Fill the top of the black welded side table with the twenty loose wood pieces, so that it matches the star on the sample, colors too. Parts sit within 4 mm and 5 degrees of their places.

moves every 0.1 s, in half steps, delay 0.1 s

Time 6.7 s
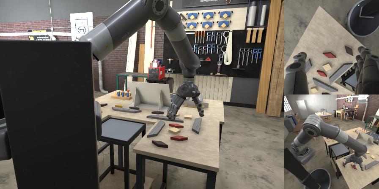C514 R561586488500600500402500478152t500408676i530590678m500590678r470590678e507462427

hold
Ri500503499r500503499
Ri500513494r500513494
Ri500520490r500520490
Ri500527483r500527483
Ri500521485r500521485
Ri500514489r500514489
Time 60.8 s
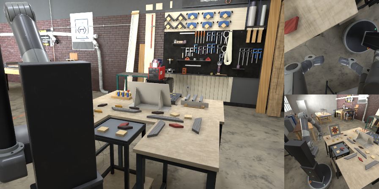C514 R343607521500600500561500421040t500467658i530625657m500530660r470625657e373468458

B501500496
B502500489
B504500479
R501500502 B507500469
B509500460
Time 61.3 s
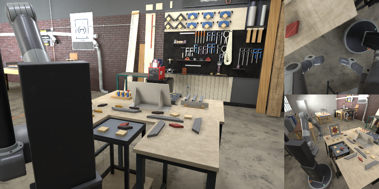C514 R346608524500600500559500419040t500467658i530625657m500530660r470625657e374468461

R501500502 B510500453
B512499446
R503500500 B513499438
B514499433
B516499429
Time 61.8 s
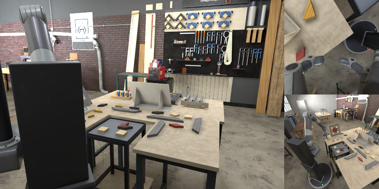C514 R366608542500600500542500409040t500467658i530625657m500530660r470625657e380468474

B517499426
B517499423
B517499421
B517499421
B517499422
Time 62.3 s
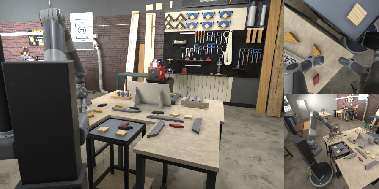C514 R400608560500600500514500401040t500467658i530625657m500530660r470625657e395468491

B516499425
B515499428
B515499432
B514499438
B512499444
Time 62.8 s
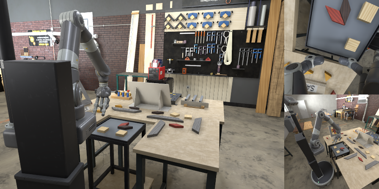C514 R438608567500600500485500401040t500467658i530625657m500530660r470625657e413468502

B510499452
B509499460
R498500501 B507499468
R498500501 B505499477
B503499486
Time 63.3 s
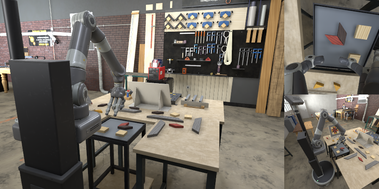C514 R462608566500600500468500405040t500467658i530625657m500530660r470625657e426468507

R497498500
hold
hold
hold
B500500500
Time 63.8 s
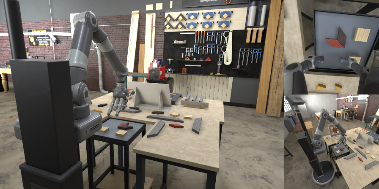C514 R464608566500600500465500406040t500467658i530625657m500530660r470625657e427468507

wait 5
R508502507500488500500t500499500m500501500
R517504515502476499500
R525506523500460497500
R533506530502446496500
R538508534502442496500
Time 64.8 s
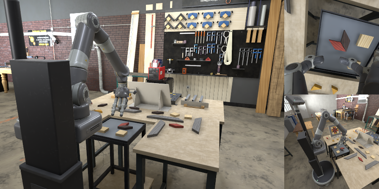C514 R468608569501600500483500401042t500466658i530625657m500531660r470625657e429470509

R539508535502440496500
R539510535502440496500
R539510535502440496500
R539508535501440494500
R539508535501440494500
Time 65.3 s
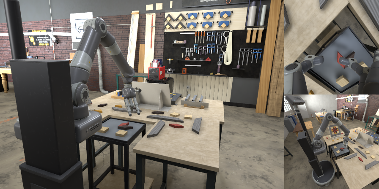C514 R479611579504600502541501409042t500466658i530625657m500531660r470625657e438475515

R538508534501440494500
R539508535500440493500
R539508535500440493500
R538510534500440493500e540522507
R539510535500440493500
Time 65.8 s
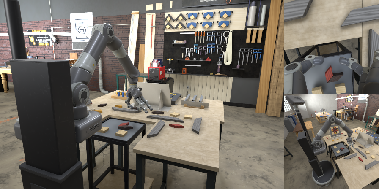C514 R490613589507600505585496448042t500466658i530625657m500531660r470625657e448481519

R539508535498440491500
R538508534498440491500
R537508535497440492500
R541508534497440492500
R539510535496442491500
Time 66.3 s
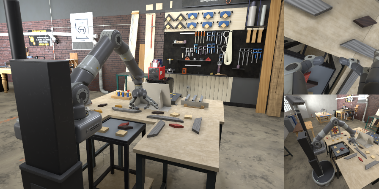C514 R501616599511599508599489505042t500466658i530625657m500531660r470625657e458489522

R539510535496442491500
R539508535496440491500
R539508535496440491500
R539510535497440490500
R538510534494440489500
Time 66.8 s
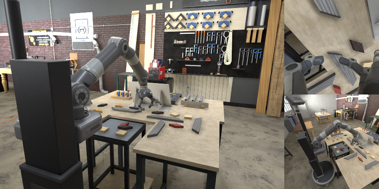C514 R512618609514599510578483560042t500466658i530625657m500531660r470625657e467499526

R538508534493442488500
R538508536493442488500
R539510535493442488500
R539510535493440488500
R539508535493440488500
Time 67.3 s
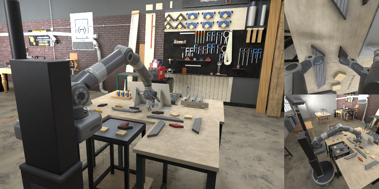C514 R523621619518598512530483594042t500466658i530625657m500531660r470625657e473511529

R537508535492444489500
R536508531492448489500
R529508525494456489500
R523506520496466491500
R515504516496476495500
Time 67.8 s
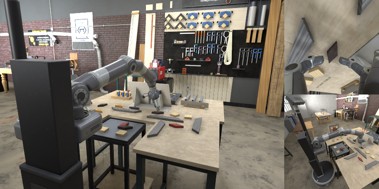C514 R533623628521597515477490597042t500466658i530625657m500531660r470625657e477525533

R508502511498486497500
R505500504500494497500
hold
hold
hold
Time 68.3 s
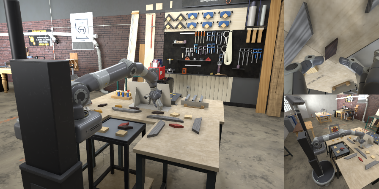C514 R536624630522596516464493593042t500466658i530625657m500531660r470625657e478530535

hold
hold
R499512498
R499524498
R499530498
R499530498
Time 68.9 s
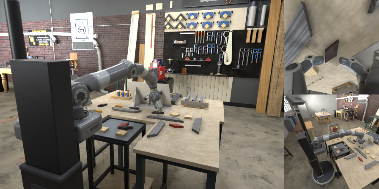C514 R536628630522596515465493593042t500466658i530625657m500531660r470625657e478531535

R499524498
R500518500
hold
hold
hold
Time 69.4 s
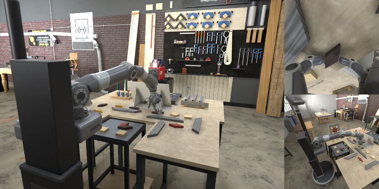C514 R536633630522596516465493593042t500466658i530625657m500531660r470625657e478534535

R500500500
hold
hold
R500500500499500498500t500505500m500495500
Rt500506500
Rm500495500
